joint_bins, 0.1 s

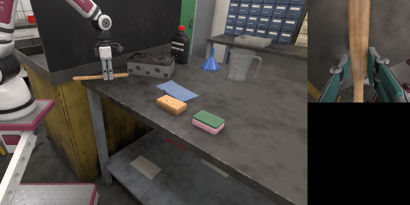R joints 94 20 36 120 -16 45 -153, 508 -377 907, 1 -1 -100, -97 -25 0, 29. Torso joints 316. Camera -402 -585 1281, 86 -2 -50, -2 -100 1

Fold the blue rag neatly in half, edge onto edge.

128 129 128 129 127 126 127 41 128
